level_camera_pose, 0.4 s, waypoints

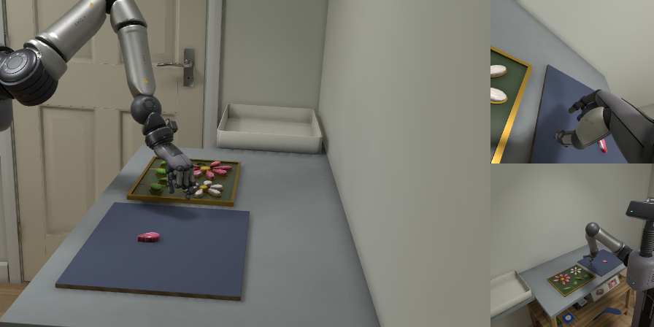R -124 463 1244, 0 100 1, 79 0 -61, 23, tips 13 15 104, 13 64 105, 5 36 62, -8 34 55. Base. Camera 520, 2 30 95, 100 -5 0
R469616561500600501579500439023t500500500i500500500m500500500r500500500 B500500500

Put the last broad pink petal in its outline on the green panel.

R461617527500600500538500407023i500499500
